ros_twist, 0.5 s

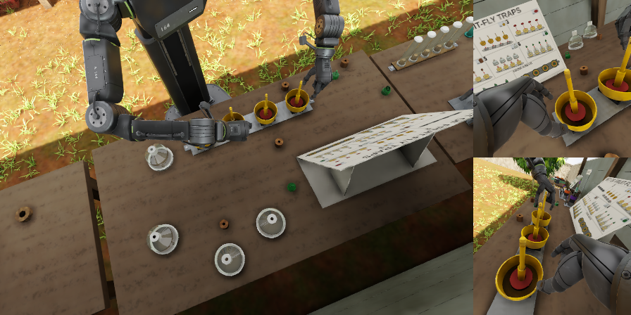R 515 -80 87, -33 22 -92, 58 82 -1, 34, tips 13 7 105, 13 71 105, 5 37 62, -8 34 54, -19 34 47. L 560 203 83, -14 -36 -92, -92 39 -1, 36, tips 13 -5 104, 12 -72 106, 5 -37 60, -9 -35 52, -18 -33 48. Base. Camera 866 -303 841, -34 18 -92, 64 77 -8

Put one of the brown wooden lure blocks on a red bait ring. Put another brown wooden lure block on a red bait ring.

right_twist: {linear: {x: 0.151, y: 0.095, z: -0.013}, angular: {x: -0.07, y: -0.12, z: -0.09}}
right_gripper: {position: 0.035}
right_thumb: {thumb_x: 0.000, thumb_y: 0.000, thumb_z: 0.000}
right_index: {index_x: 0.000, index_y: 0.000, index_z: 0.000}
right_middle: {middle_x: 0.000, middle_y: 0.000, middle_z: 0.000}
right_ring: {ring_x: 0.000, ring_y: 0.000, ring_z: 0.003}
right_little: {little_x: 0.002, little_y: -0.002, little_z: 0.005}
left_twist: {linear: {x: -0.095, y: 0.015, z: 0.004}, angular: {x: 0.10, y: 0.01, z: 0.64}}
left_gripper: {position: 0.035}
left_thumb: {thumb_x: 0.000, thumb_y: 0.000, thumb_z: 0.000}
left_index: {index_x: 0.000, index_y: 0.000, index_z: 0.000}
left_middle: {middle_x: 0.000, middle_y: 0.000, middle_z: 0.000}
left_ring: {ring_x: 0.000, ring_y: 0.000, ring_z: 0.004}
left_little: {little_x: 0.000, little_y: 0.000, little_z: 0.000}
cmd_vel: {linear: {x: 0.000, y: 0.000}, angular: {z: 0.000}}
